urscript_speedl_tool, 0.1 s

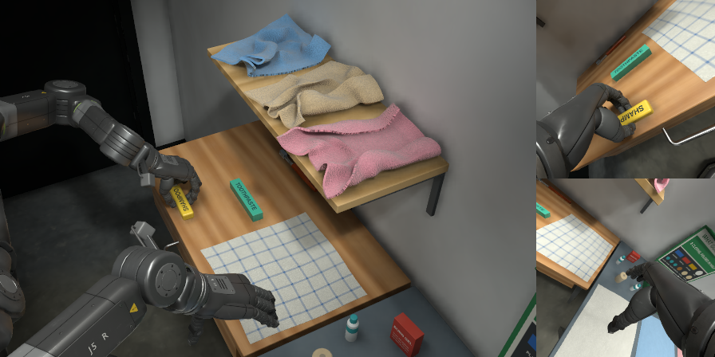R -65 783 520, 0 100 0, 89 0 45, 96, tips 15 -12 123, 21 106 124, 4 106 125, -13 107 122, -28 104 102. L -208 974 983, 0 100 0, -89 0 -45, 24, tips 15 -26 124, 24 -64 125, 6 -65 124, -10 -40 59, -21 -39 53. Base. Camera 1771, 0 68 73, 100 1 0

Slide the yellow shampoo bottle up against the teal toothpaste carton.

speedl(in_tool([0.000, 0.000, 0.000, 0.00, 0.00, 0.00]), a=5) # right
rq_move(0) # right
set_thumb([0.000, 0.000, 0.000]) # right
set_index([0.000, 0.000, 0.000]) # right
set_middle([0.000, 0.000, 0.000]) # right
set_ring([0.000, 0.000, 0.000]) # right
set_little([0.000, 0.000, 0.000]) # right
speedl(in_tool([0.017, -0.021, -0.022, 0.00, 0.00, 0.00]), a=5) # left
rq_move(231) # left
set_thumb([0.000, 0.000, 0.000]) # left
set_index([0.000, 0.000, 0.000]) # left
set_middle([0.000, 0.000, 0.000]) # left
set_ring([0.000, 0.000, 0.000]) # left
set_little([0.000, 0.000, 0.000]) # left
set_base([0.000, 0.000, 0.00])
